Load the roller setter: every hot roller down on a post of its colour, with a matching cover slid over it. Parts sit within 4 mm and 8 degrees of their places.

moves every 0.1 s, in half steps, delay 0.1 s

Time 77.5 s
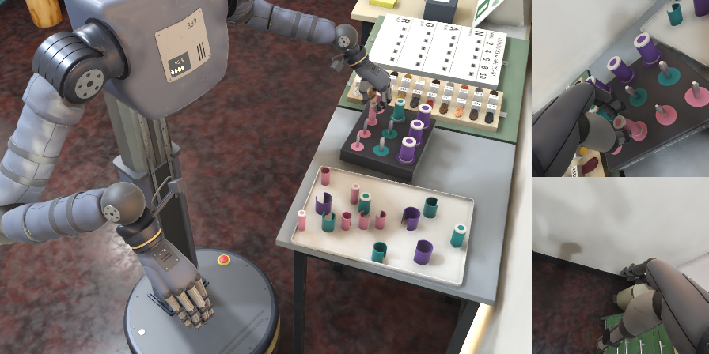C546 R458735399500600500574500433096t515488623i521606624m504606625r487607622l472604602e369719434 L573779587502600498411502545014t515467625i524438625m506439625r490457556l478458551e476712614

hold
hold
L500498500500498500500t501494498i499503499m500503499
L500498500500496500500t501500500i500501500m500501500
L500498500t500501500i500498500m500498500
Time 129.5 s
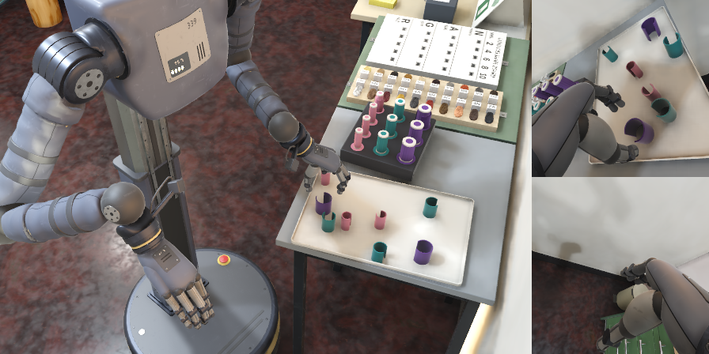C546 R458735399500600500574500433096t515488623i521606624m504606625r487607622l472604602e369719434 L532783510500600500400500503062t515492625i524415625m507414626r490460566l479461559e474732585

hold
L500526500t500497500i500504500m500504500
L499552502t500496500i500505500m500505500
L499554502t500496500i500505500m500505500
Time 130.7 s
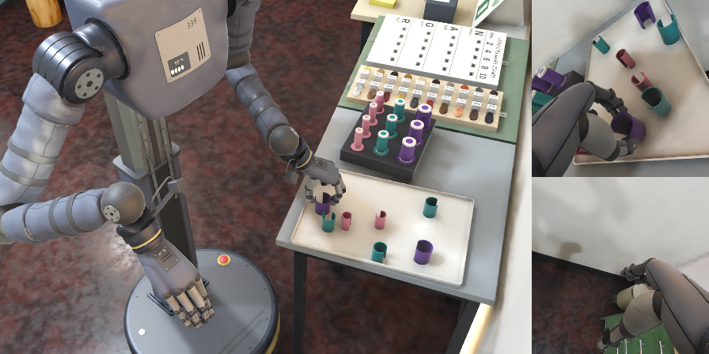C546 R458735399500600500574500433096t515488623i521606624m504606625r487607622l472604602e369719434 L532794510500600500400500503039t515483625i524429626m507429626r490460566l479461559e473733584

L500496500t500487498i499504499m499507498r500500499l500500499
L500480500t502474494i499509497m499513495r500500497l500500497
L502462501t503473493i499509497e504498508
L509436507t502476495r500500497l501500497e510496513
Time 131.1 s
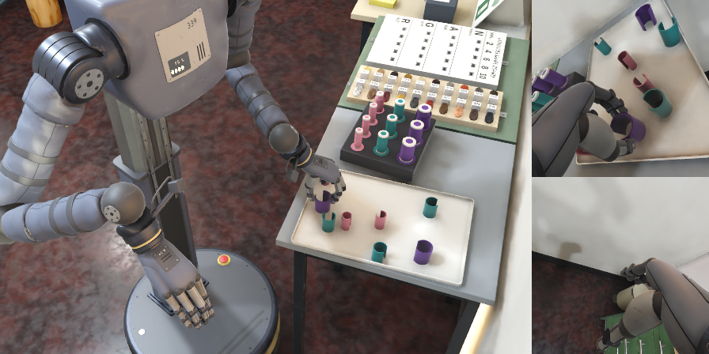C546 R458735399500600500574500433096t515488623i521606624m504606625r487607622l472604602e369719434 L532791510500600500400500503036t515482624i524430625m506430626r490460564l479461558e473733584

L518418516500498500500t502477495r500500497e515494517
L537416531r500500497l501499498
L557426544t502474493i498512497m500513495r500500497l500500498
L571444555t502472493m500514495r500500497l500500498
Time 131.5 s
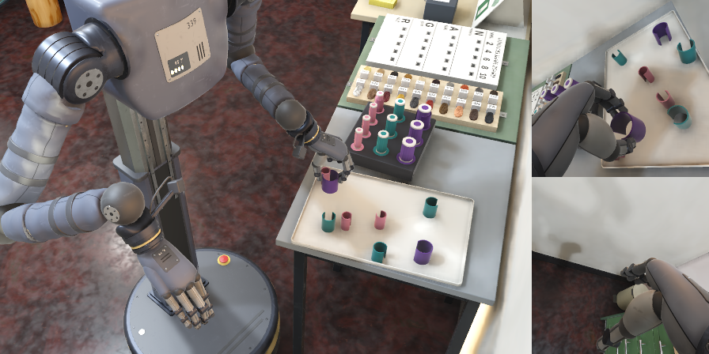C546 R458735399500600500574500433096t515488623i521606624m504606625r487607622l472604602e369719434 L538775515500600500400500502036t515481624i524430625m506430625r490460561l479460555e477731588

L581460562l500500498
L584474568r500499498l500499498e552474548
L584482568t502471492i499513497m499515495e552468548
L584486568e547468544
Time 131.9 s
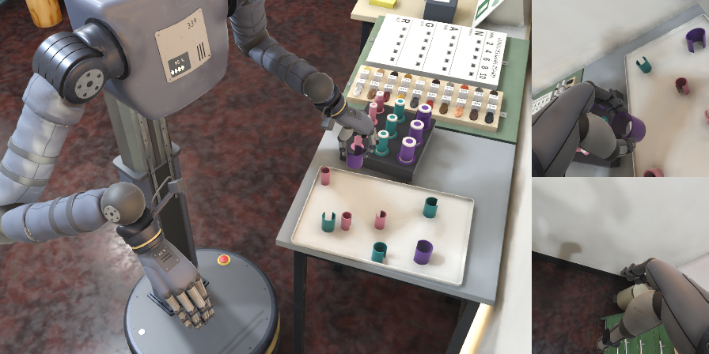C546 R458735399500600500574500433096t515488623i521606624m504606625r487607622l472604602e369719434 L555767529500600500400500503036t515481625i523430625m507430625r490459558l479459552e487727597

L587486567t503468490i498515496m499516494r499499499l500499499
L587488567
L586488569
L584488568t502469491r500499499
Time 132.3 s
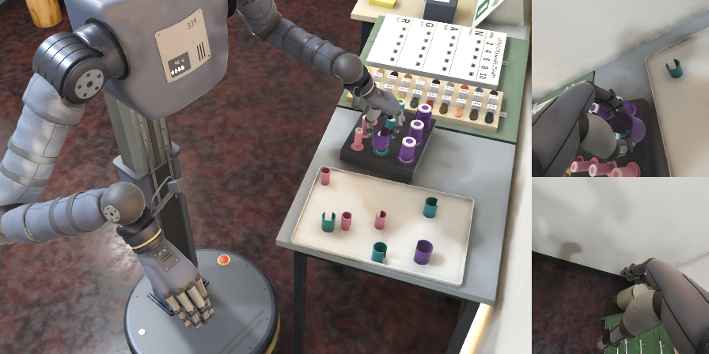C546 R458735399500600500574500433096t515488623i521606624m504606625r487607622l472604602e369719434 L574764543500600500400500503035t516481624i523430625m506430626r490458557l478458551e496720605

L584488568e542464527
L586490569e543464523
L583496566e539468515
L566506551
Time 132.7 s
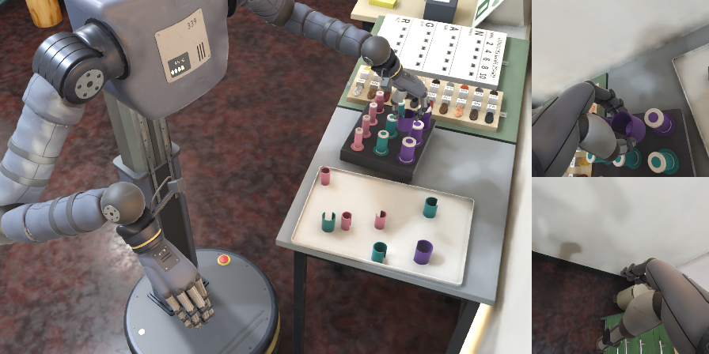C546 R458735399500600500574500433096t515488623i521606624m504606625r487607622l472604602e369719434 L595762559499600500400499503035t516481624i523430625m506430626r490458556l478458551e508711611

L546514535
L521512519
hold
hold
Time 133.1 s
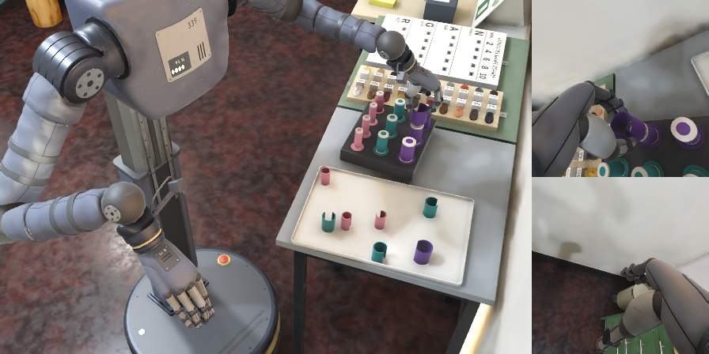C546 R458735399500600500574500433096t515488623i521606624m504606625r487607622l472604602e369719434 L601764564500600500400500503035t516481624i523430625m506430626r490458556l478458551e510710611

hold
L500500500
hold
L503504500
L503510500499500502500
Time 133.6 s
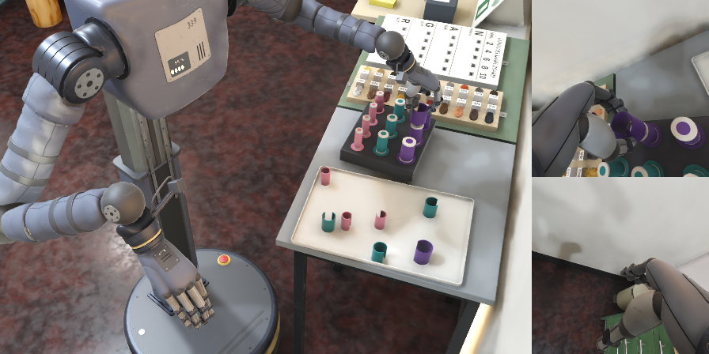C546 R458735399500600500574500433096t515488623i521606624m504606625r487607622l472604602e369719434 L601764564500600500400500502035t516481624i523430625m506430626r490458556l478458551e510710611

L502512501
L500510500
L500510500
L500512500t501469491r500499499
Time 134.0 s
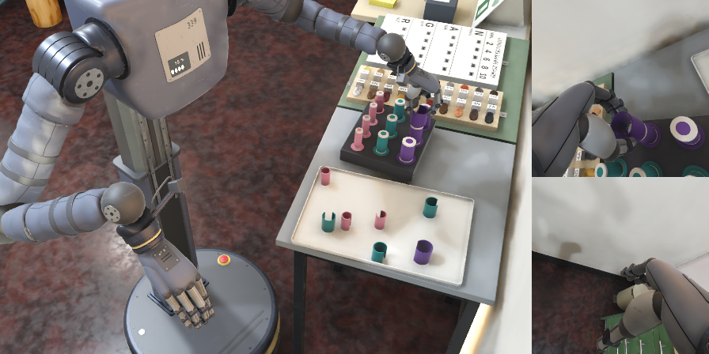C546 R458735399500600500574500433096t515488623i521606624m504606625r487607622l472604602e369719434 L601767564499600499400499502035t516481624i523430625m506430626r490458556l478458551e510711610

L500516500
L500524500
L500534500
L500542503
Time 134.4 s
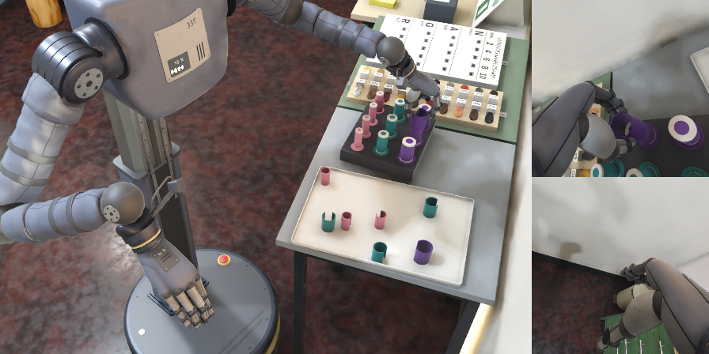C546 R458735399500600500574500433096t515488623i521606624m504606625r487607622l472604602e369719434 L601769564499600499400499502035t515481624i523430625m506430626r490457556l478458551e510712609

L500546503
L500548503
L500548503
L500548503
